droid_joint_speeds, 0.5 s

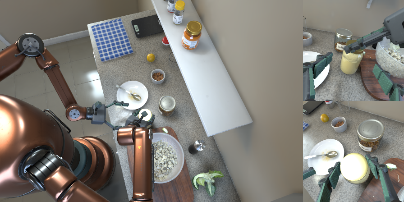R joints -25 82 22 128 -114 55 30, 445 -417 142, 64 5 -77, 7 -100 0, 71. L joints 97 8 -111 112 -6 -59 -60, 391 -333 147, 48 -78 -41, -85 -53 0, 115. Torso joints 483. Camera 177 -589 1156, 32 17 -93, 47 -88 1

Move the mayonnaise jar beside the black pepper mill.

[-0.03, 0.04, 0.25, 0.01, 0.19, 0.15, -0.04, 0.55, 0.00, 0.00, 0.00, 0.00, 0.00, 0.00, 0.00, 0.17, 0.000]
